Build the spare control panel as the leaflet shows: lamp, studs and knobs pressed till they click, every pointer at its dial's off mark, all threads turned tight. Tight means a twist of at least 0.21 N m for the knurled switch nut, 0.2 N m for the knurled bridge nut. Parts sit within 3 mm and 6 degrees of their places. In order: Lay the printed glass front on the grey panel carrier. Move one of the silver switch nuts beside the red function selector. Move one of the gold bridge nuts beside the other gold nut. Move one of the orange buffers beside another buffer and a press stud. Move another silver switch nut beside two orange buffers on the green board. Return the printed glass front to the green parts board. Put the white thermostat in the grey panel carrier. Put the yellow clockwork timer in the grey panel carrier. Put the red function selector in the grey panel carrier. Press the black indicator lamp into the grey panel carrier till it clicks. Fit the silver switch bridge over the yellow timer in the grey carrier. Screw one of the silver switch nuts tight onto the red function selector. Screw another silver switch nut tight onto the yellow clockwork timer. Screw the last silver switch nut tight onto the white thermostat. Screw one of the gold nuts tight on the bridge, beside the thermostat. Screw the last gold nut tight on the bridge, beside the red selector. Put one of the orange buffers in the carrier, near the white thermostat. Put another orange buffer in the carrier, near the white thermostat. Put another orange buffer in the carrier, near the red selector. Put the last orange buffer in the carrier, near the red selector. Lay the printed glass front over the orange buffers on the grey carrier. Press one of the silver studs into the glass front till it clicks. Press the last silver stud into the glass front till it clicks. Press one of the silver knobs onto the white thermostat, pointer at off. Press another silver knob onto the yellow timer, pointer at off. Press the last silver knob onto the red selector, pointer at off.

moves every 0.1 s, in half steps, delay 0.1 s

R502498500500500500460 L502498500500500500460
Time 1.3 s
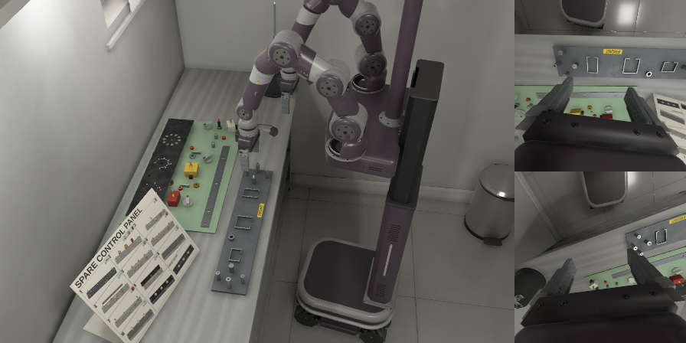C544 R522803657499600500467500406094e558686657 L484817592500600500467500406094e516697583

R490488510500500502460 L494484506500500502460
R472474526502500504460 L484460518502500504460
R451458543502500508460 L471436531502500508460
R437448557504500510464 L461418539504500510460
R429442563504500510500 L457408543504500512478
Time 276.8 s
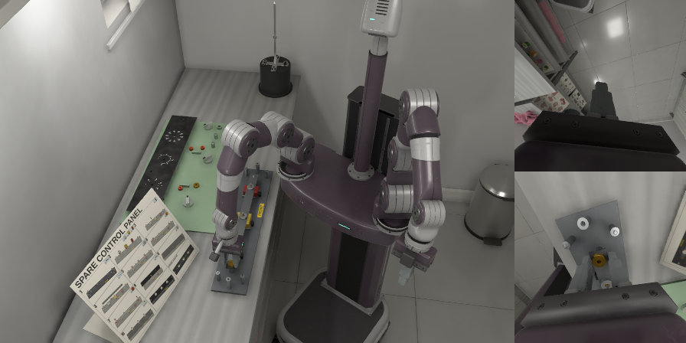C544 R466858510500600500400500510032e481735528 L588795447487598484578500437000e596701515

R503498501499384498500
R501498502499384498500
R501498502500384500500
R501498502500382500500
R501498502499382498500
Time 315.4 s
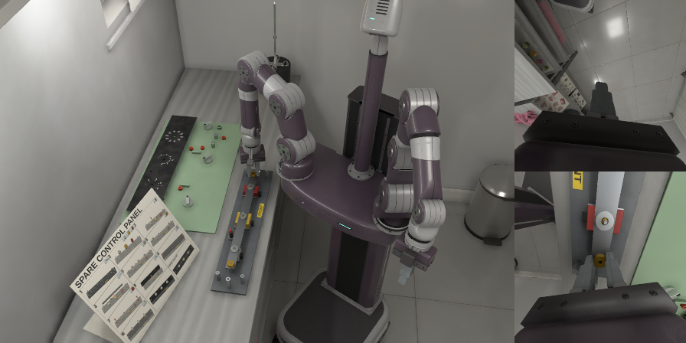C544 R485857617500600500400500508022e490730611 L588795447487598484578500437000e596701515

R500500500500616500500
R500498500500616500500
R501498502502616499500
R500498500502614499500
R498498501502614499500
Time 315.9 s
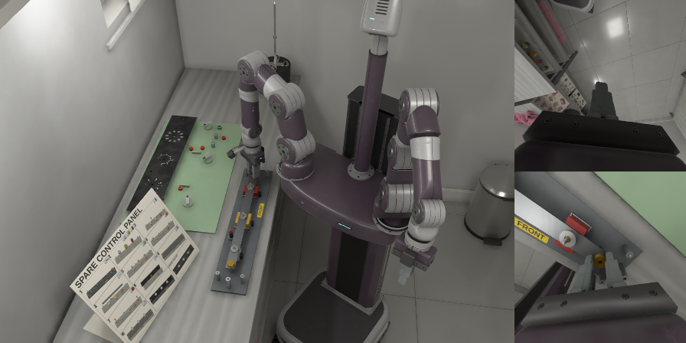C544 R485857617500600500458500591022e491730611 L588795447487598484578500437000e596701515

R500498500500616500500
R500498500500616500500
R500500500500594500500
R500500500502550499500
R500498500
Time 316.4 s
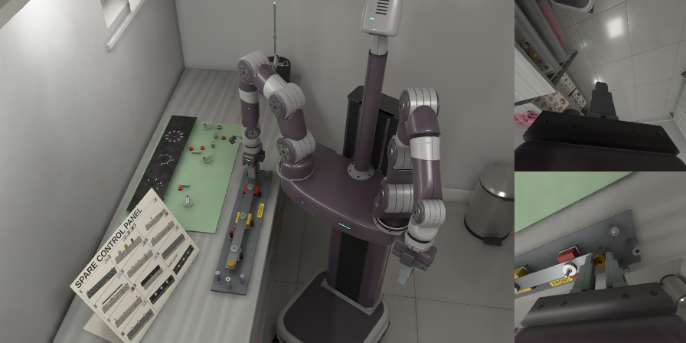C544 R485857617500600500541500591022e491731611 L588795447487598484578500437000e596701515

hold
hold
R498498501500500500510
R498498501500492500500
R498498501500452500500
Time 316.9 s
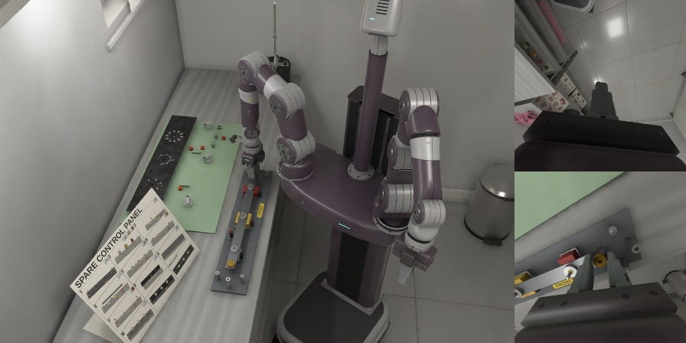C544 R484857617500600500540500592032e490730611 L588795447487598484578500437000e596701515

R500498500500410500500
R500498500500388500500
R499500498498384501500
R501500497498384501500
R501500497501384502500
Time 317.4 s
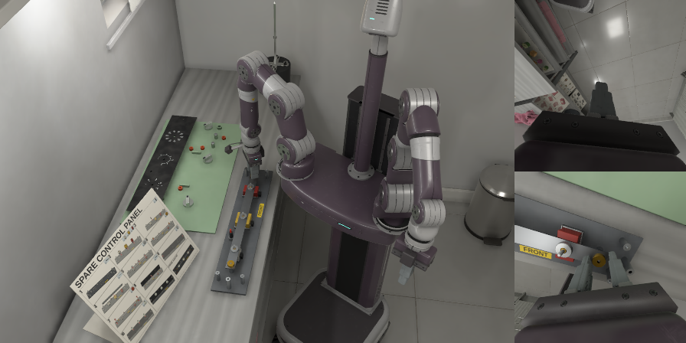C544 R484857617500600499449501586032e490730611 L588795447487598484578500437000e596701515

R500498500501384502500
R502498499500384500500
R502498499500384500500
R500500500498384501500
R499500498498384501500
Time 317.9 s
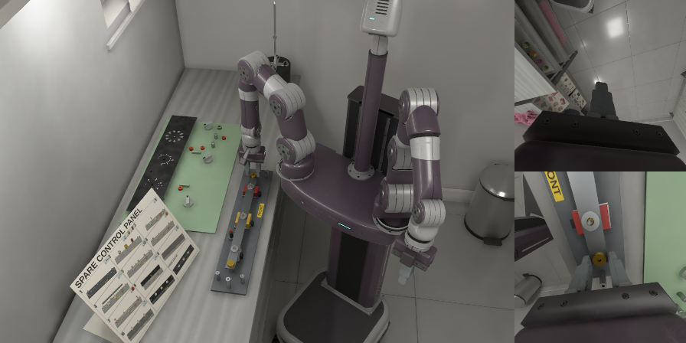C544 R484857618500600500400500497032e491730611 L588795447487598484578500437000e596701515

R501500497500386500500
R501498497500386500500
R502498499500384500500
R502500499500384500500
R500500500501384502500
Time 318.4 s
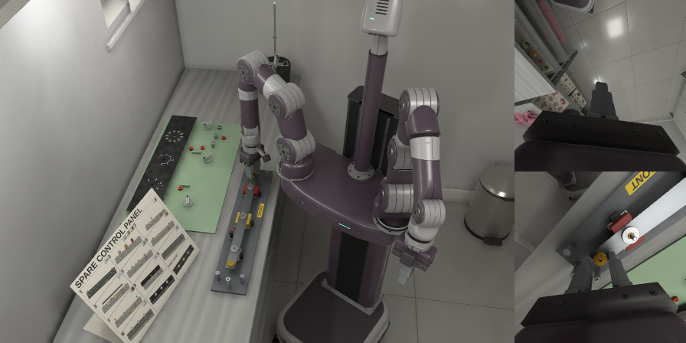C544 R484857618500600500453500412032e490730611 L588795447487598484578500437000e596701515

R499498498501386502500
R501498497500386500500
R502500499500384500500
R500500500500384500500
R500500500500384500500
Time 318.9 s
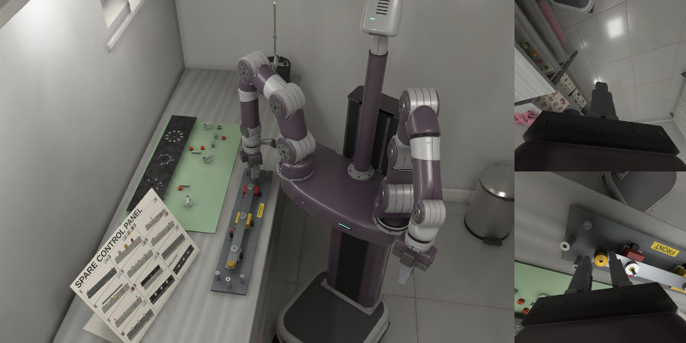C544 R484857618500600500554500416032e490730611 L588795447487598484578500437000e596701515

R501498497500384500500
R502498499500386500500
R500498500498386501500
R500498500498384501500
R500498500501392502485
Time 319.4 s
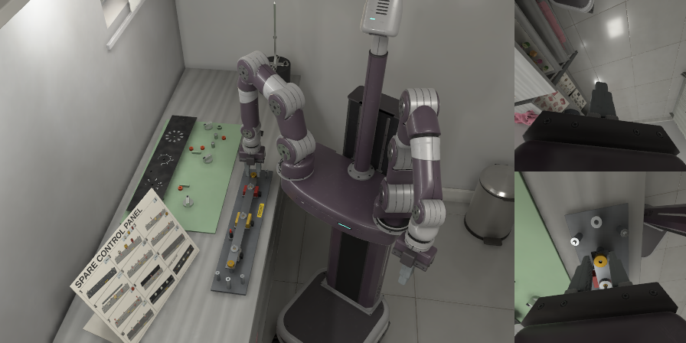C544 R484857617500600499600500506032e490730612 L588795447487598484578500437000e596701515

R500498500501432502500
R501498497500474500500
hold
R502498499500510500500
R501498497500550500494
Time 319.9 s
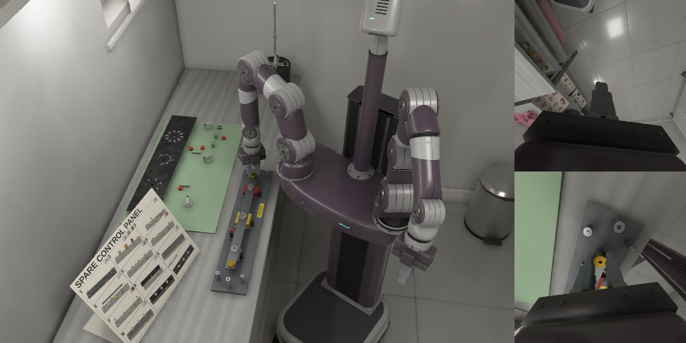C544 R484857618500600500594500534022e490730611 L588795447487598484578500437000e596701515

R501498497500590500500
R501498497500612500500
R499498498500618500500
R499498498500618500500
R497498499499616498500
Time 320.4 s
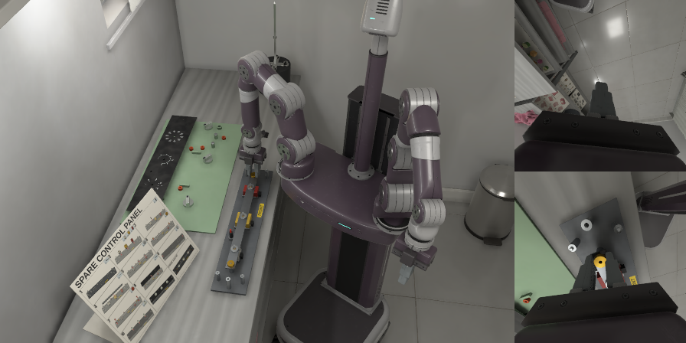C544 R485857618500600500583500444022e490730612 L588795447487598484578500437000e596701515

R497498499501610497500e502500493 Le502500499
R496500500502606499500
R496500500503608501500
R494500500503612501500
R494500502502614499500
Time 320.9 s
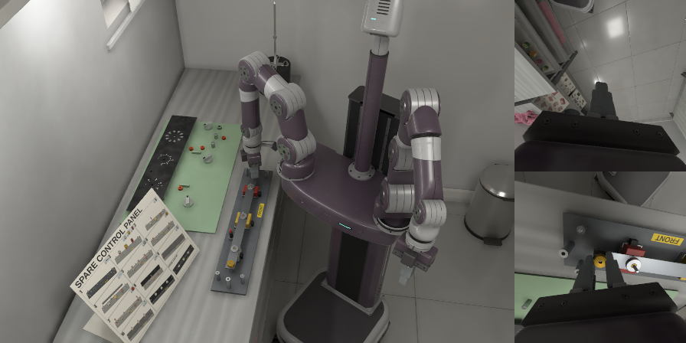C544 R485857617500600500498500400022e490730611 L588795447486598484578500437000e596701515

R494498502500616500500
R494498502500616500500
R495500504503616501500
R495500504503618501500
R496500506502618499500
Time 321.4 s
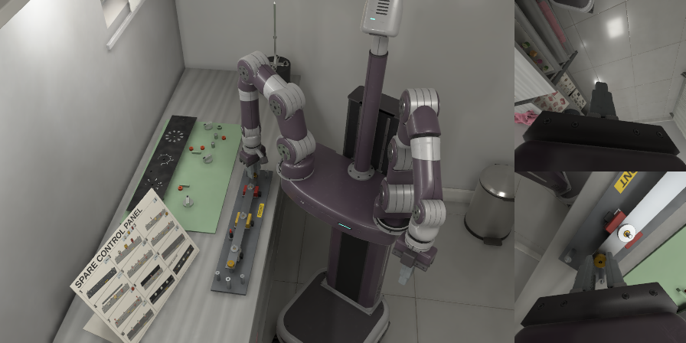C544 R485857617500600499412500453022e490731611 L588795447487598484578500437000e596701515

R496498506502616499500
R496498506502616499500
R498500507503616501500
R498500507502618499500
R498500507504618499500
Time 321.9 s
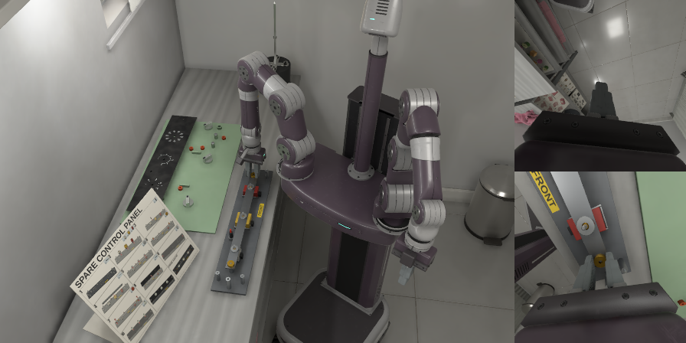C544 R484857617500600499415501553022e490731611 L588795447487598484578500437000e596701515

R500500506504616499500
R500498506502616499500
R501498504502618499500
R501498504502618499500
R501498504501614497500
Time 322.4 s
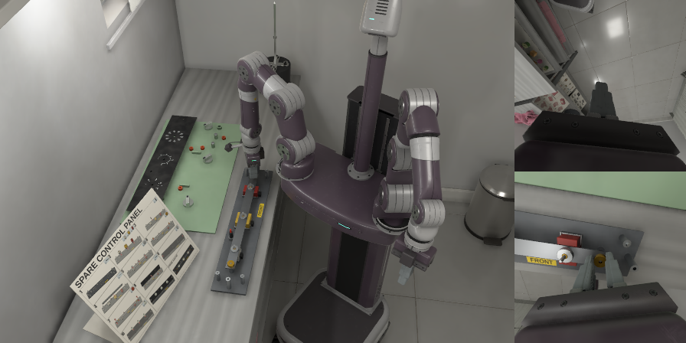C544 R484857617499600499505501600022e491730611 L588795447487598484578500437000e596701515

R501498504501582497500
R501498502502538499500
hold
hold
R501498502500500500510
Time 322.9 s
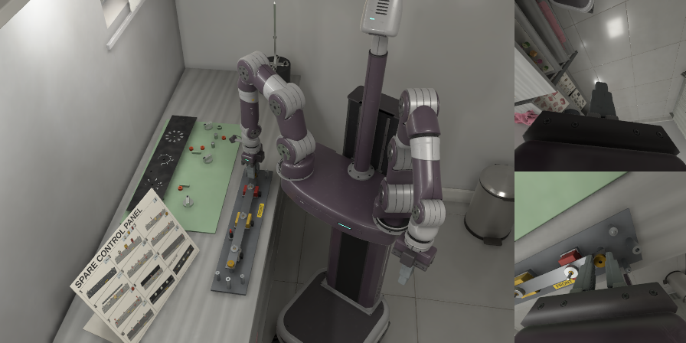C544 R484857617500600500541501591022e490731611 L588795447487598484578500437000e596701515

hold
hold
R502500499
R501500497502498499500
R501498497502466499500
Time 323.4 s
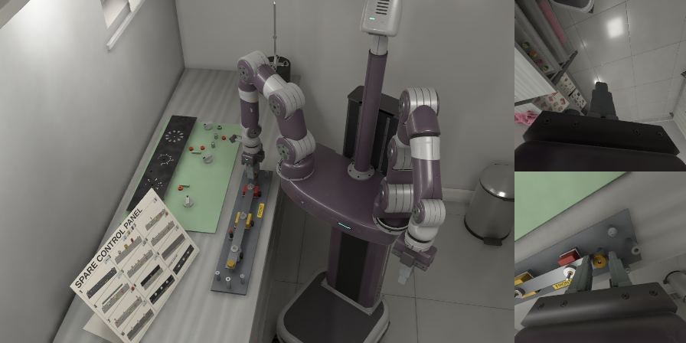C544 R484857617500600500541500591032e490731611 L588795447487598484578500437000e596701515

R500498500500420500500
R500498500498392501500
R499500498498384501500
R501500497501384502500
R502500499501384502500
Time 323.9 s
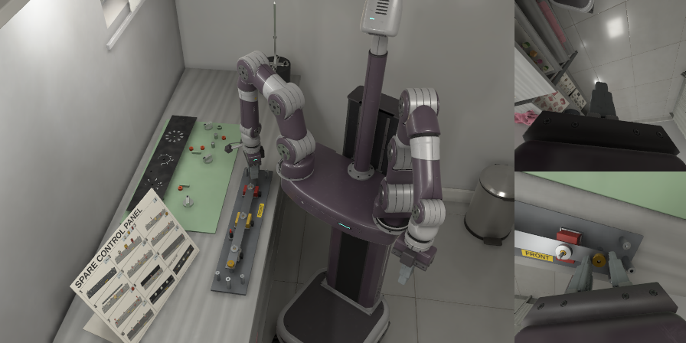C544 R484857617500600500454500589032e490731611 L588795447487598484578500437000e596701515

R502498499500384500500
R500498500500384500500
R499498498500384500500
R499498498500386500500
R501500497500386500500
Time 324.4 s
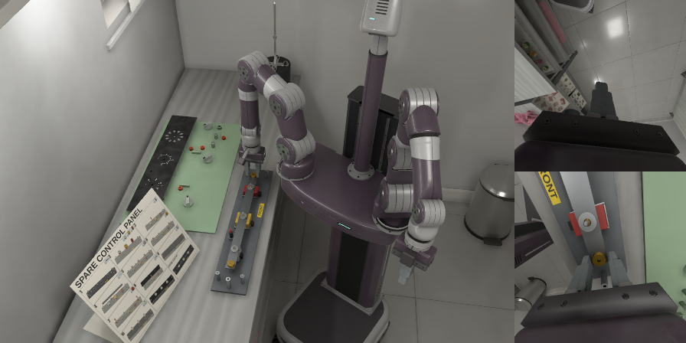C544 R484857618500600500400500504032e490730611 L588795447487598484578500437000e596701515

R502500499498384501500
R502498499498384501500
R502498499500386500500
R500500500501386502500
R499500498500384500500
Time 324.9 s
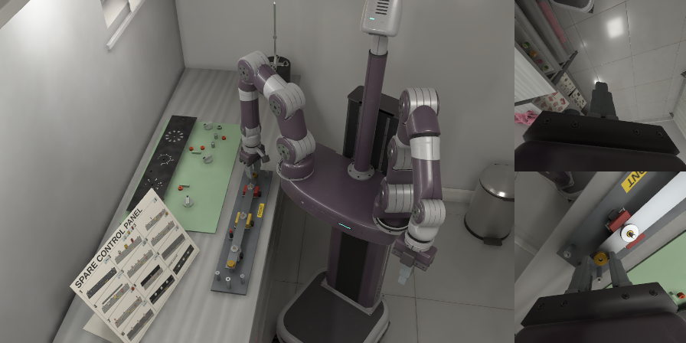C544 R484857618500600500447500415032e491731610 L588795447487598484578500437000e596701515

R502498499500384500500e491498510 Le498500501
R501500497500384500500
R499502498500386500500
R500500500500386500500
R502496499500384500500
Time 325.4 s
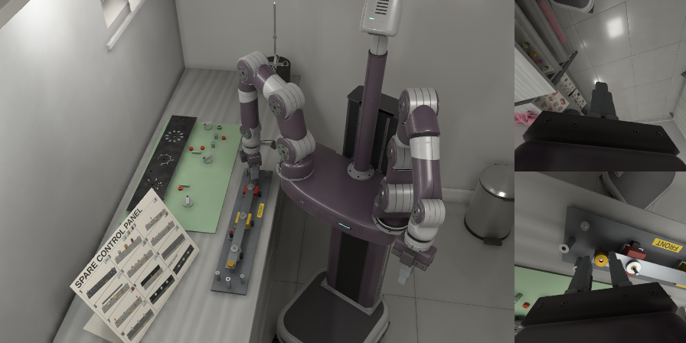C544 R484857617500600500548500412032e490731611 L588795447487598484578500437000e596701515

R502496499499384503500
R500498500499384503500
R500500500500386500500
R500498500502384499500
R500498500500386500486
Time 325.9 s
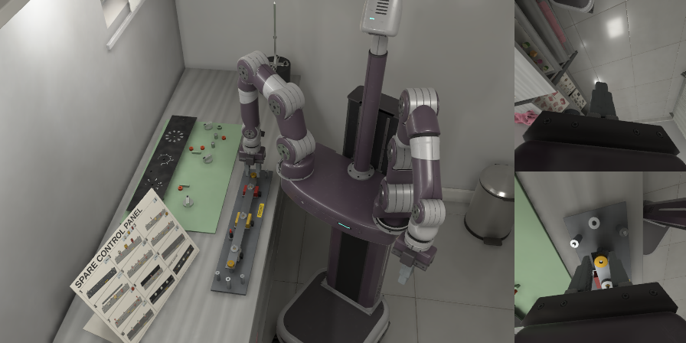C544 R484857618500600500600500499032e490731611 L588795447487598484578500437000e596701515

R500498500501418502500
R499500498500464500500
hold
R501500497500502500494
R501500497500534500500
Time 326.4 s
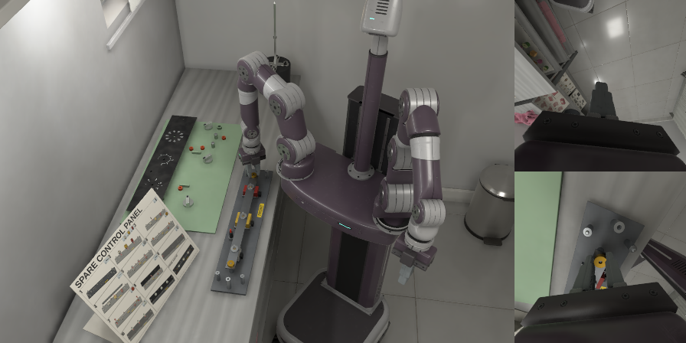C544 R484857618500600500594500535022e490730611 L588795447487598484578500437000e596701515

R501500497500580500500
R501500497500610500500
R499500498500618500500
R499500498500618500500
R497500499500618500500
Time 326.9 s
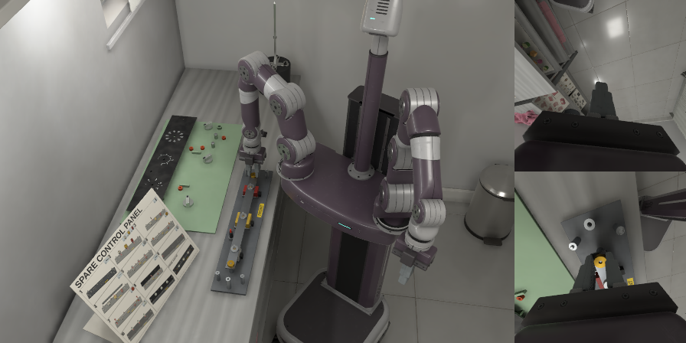C544 R485857618500600500587500450022e491731611 L588795447486598484578500437000e596701515

R497500499500618500500
R496500500500618500500
R496500500500620500500
R494500500502620499500e498500501 Le502500499
R494500502503614501500
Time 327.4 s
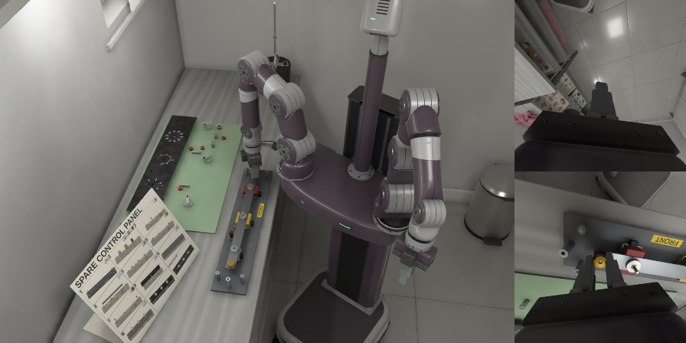C544 R485857617501600499499499400022e490731611 L588795447486598484578500437000e596701515

R494500502503608501500
R495500504502608499500
R495500504502612499500
R493500505503616501500
R496500506503618501500
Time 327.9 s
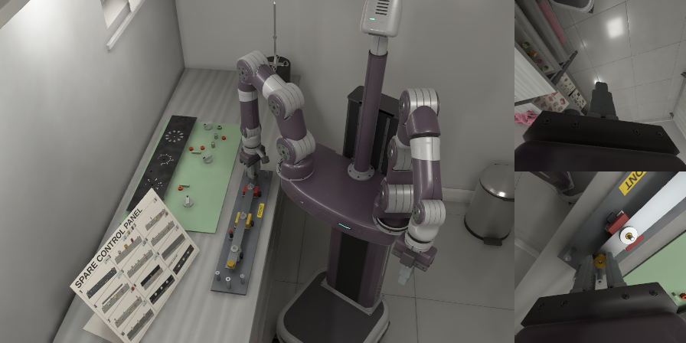C544 R485857617501600499416500446022e490731611 L588795447487598484578500437000e596701515

R496500506503618501500
R497500508502620499500
R497500508502620499500
R498500507502618499500
R498498507504618499500
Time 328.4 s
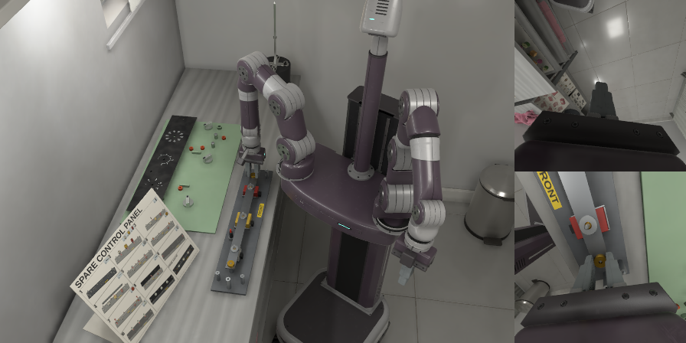C544 R484857617500600499412501547022e490731611 L588795447487598484578500437000e596701515

R500498506504620499500
R500500506504620499500
R502500506502618499500
R502498506502618499500
R501498504501618497500
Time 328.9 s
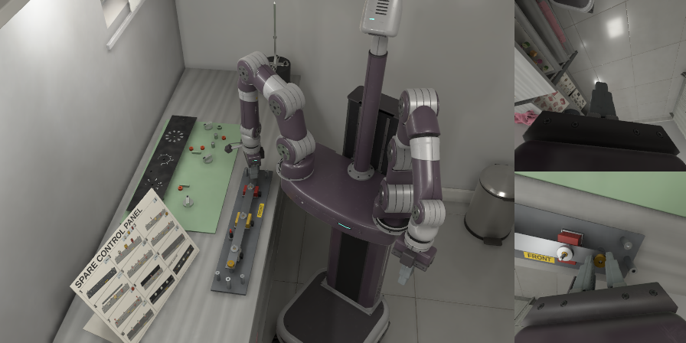C544 R484857617499600499498501600022e491731611 L588795447487598484578500437000e596701515

R503498503501598497500
R503498501502554499500
R503498501
hold
hold
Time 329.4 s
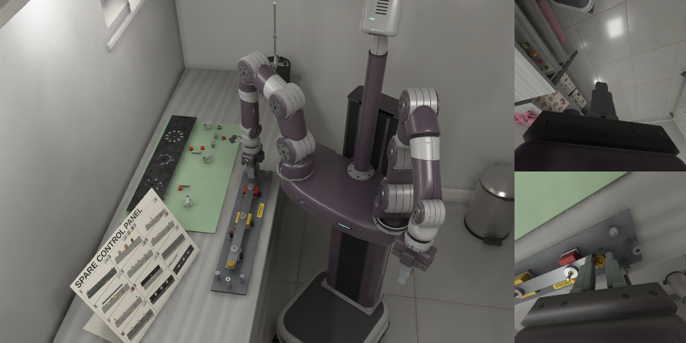C544 R484857617499600499541501591022e491731611 L588795447487598484578500437000e596701515

R503498501502500499510
hold
hold
hold
R500500500500480500500
R499500498500436500500
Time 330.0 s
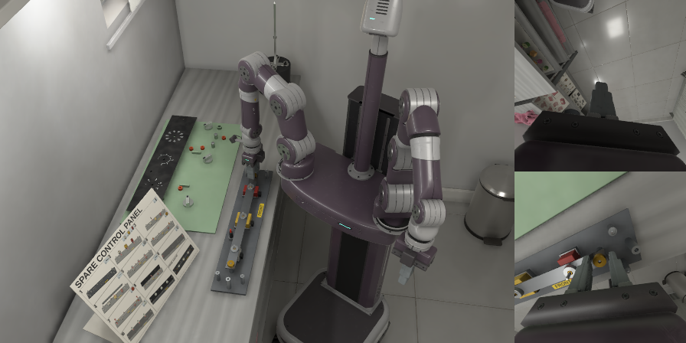C544 R484857618500600500540500592032e491731611 L588795447487598484578500437000e596701515

R499500498500398500500
R500498500500384500500
R502498499500384500500
R502498499500384500500
R501500497498384501500
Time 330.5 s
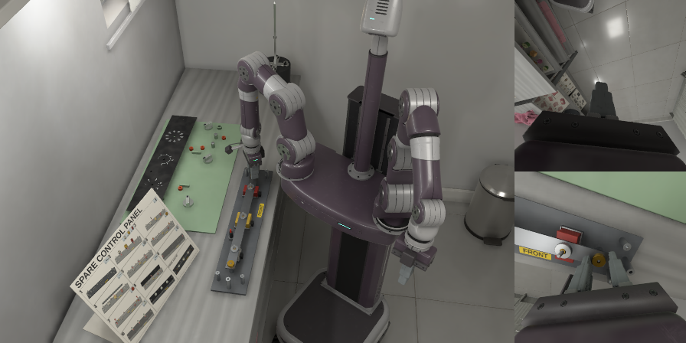C544 R484857618500600500451500587032e491731611 L588795447487598484578500437000e596701515

R499500498498384501500
R500500500500386500500
R502498499500386500500
R501498497500384500500
R501498497500384500500
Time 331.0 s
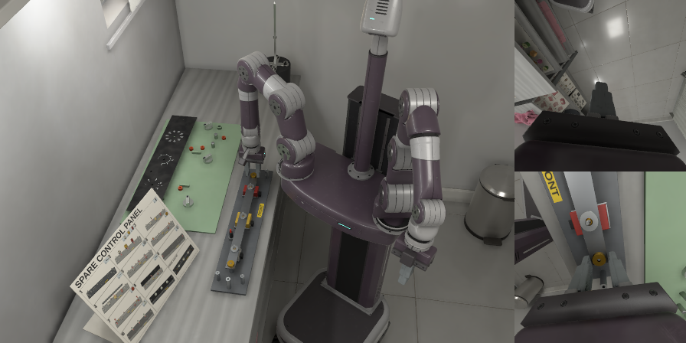C544 R484857618500600500400500500032e490731611 L588795447487598484578500437000e596701515

R500500500498384501500
R502500499498384501500
R502500499501386502500
R502498499501386502500
R499498498500384500500
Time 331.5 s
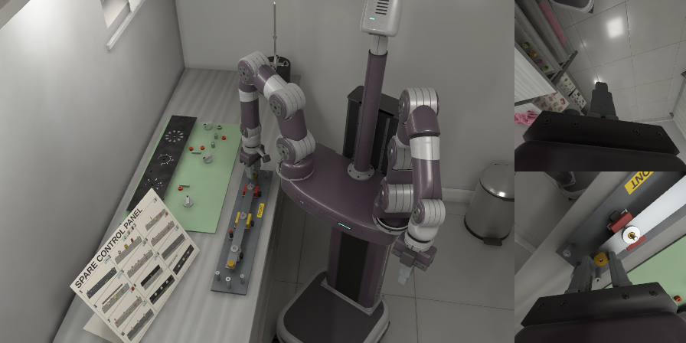C544 R484857618500600500451500413032e491731611 L588795447487598484578500437000e596701515

R499500498500384500500
R500500500500384500500
R500498500500386500500
R500498500500386500500
R500498500500384500500
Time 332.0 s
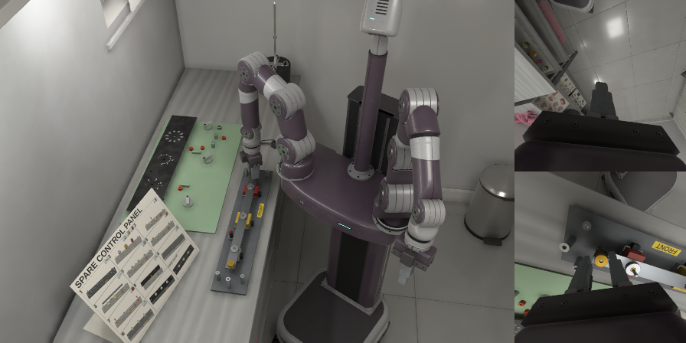C544 R484857617500600500552500414032e490731611 L588795447487598484578500437000e596701515

R500498500498384501500
R500498500498384501500
R502498499500386500500
R500498500501386502500
R501498497501406502486
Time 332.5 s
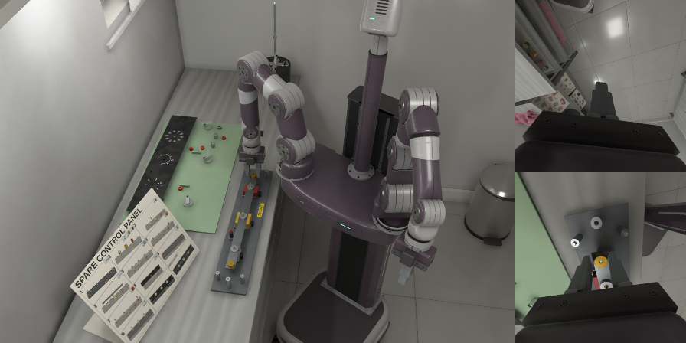C544 R484857618500600500600500503032e490731611 L588795447487598484578500437000e596701515

R501498497500450500500
R502498499500486500500
hold
R502498499500522500494
R502500499500566500500
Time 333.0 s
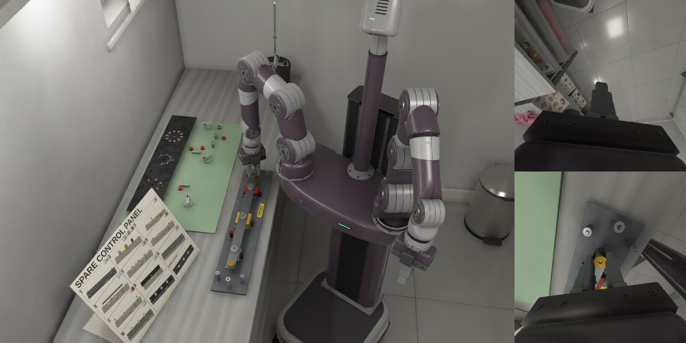C544 R484857617500600500594500534022e491731611 L588795447487598484578500437000e596701515

R502500499500602500500
R499500498500616500500
R499500498501618497500
R497500499501616497500
R497500499500616500500
